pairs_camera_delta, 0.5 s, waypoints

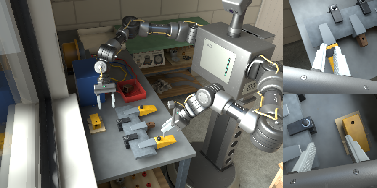R -184 64 1294, 9 99 12, -98 11 -17, 62. L 105 153 1093, -62 55 56, 21 -57 79, 16. Base. Camera 934, 2 -80 -59

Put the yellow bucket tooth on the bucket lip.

R: position x=-59 y=+43 z=-14 rotation rx=+0.4 ry=-6.4 rz=-4.4 | L: position x=+0 y=+0 z=+0 rotation rx=+0.1 ry=+0.0 rz=+0.0 grip=-15 | base forward=+0 left=+0 turn_left=+0.0
